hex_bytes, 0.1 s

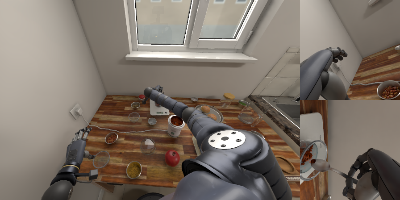R 115 540 690, 80 56 20, -25 3 97, 0, tips 18 35 106, 19 53 108, 7 45 65, -10 42 58, -22 41 53. L -302 508 247, -2 76 65, 24 64 -73, 96, tips 15 23 117, 21 -117 117, 4 -117 118, -13 -118 115, -27 -112 97. Base. Head -37 41. Camera 681, 0 66 75, 100 0 0

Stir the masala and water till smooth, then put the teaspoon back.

7C17FF8108088C5820FFF800800800800800800800800800800800800800800800800800800800800800000800800800800800800800800800800800800800800800800800800800800
